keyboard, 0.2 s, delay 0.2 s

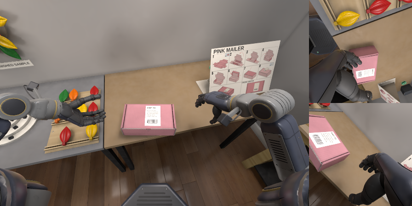R 208 455 303, -4 100 8, -46 -9 88, 73, tips 15 3 124, 21 90 125, 4 91 125, -12 91 122, -28 93 108. L -217 417 314, 82 17 54, 14 -99 10, 73, tips 15 -3 124, 21 -91 125, 4 -91 125, -13 -91 121, -27 -91 109. Base. Head 0 52. Camera 1434, 0 79 61, 100 0 0

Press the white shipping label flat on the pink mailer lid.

esc
